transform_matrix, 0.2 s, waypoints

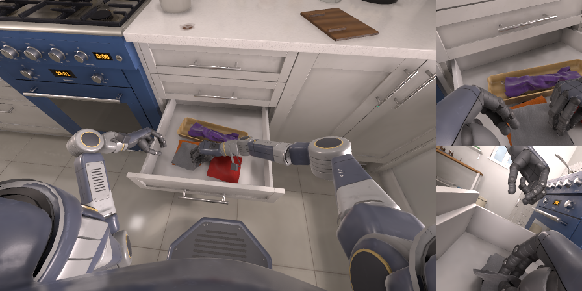R 436 139 34, -17 57 -81, 11 82 56, 1, tips 16 42 122, 23 57 124, 6 58 123, -10 40 64, -21 39 58. L 414 264 155, -5 -50 -86, -99 10 0, 20, tips 15 -29 124, 23 -64 126, 6 -65 125, -10 -40 66, -22 -39 59. Base. Head 6 57. Camera 102 8 703, 54 5 -84, 10 -100 0
right matrix: -0.979 0.112 -0.168 0.436 -0.003 0.823 0.568 0.139 0.202 0.557 -0.806 0.034; gripper: 0.001; thumb: 0.016 0.042 0.122; index: 0.023 0.057 0.124; middle: 0.006 0.058 0.123; ring: -0.010 0.040 0.064; little: -0.021 0.039 0.058
left matrix: -0.089 -0.995 -0.050 0.414 -0.860 0.102 -0.500 0.264 0.502 -0.002 -0.865 0.155; gripper: 0.020; thumb: 0.015 -0.029 0.124; index: 0.023 -0.064 0.126; middle: 0.006 -0.065 0.125; ring: -0.010 -0.040 0.066; little: -0.022 -0.039 0.059
base: 0.000 0.000 0.000
head: 0.098 0.999

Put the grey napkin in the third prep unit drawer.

right matrix: -0.979 0.112 -0.168 0.437 -0.003 0.823 0.568 0.139 0.202 0.557 -0.806 0.034; gripper: 0.000; thumb: 0.016 0.051 0.119; index: 0.022 0.052 0.122; middle: 0.005 0.052 0.122; ring: -0.010 0.040 0.061; little: -0.021 0.040 0.056
left index: 0.023 -0.064 0.125; ring: -0.010 -0.040 0.067; little: -0.021 -0.040 0.059
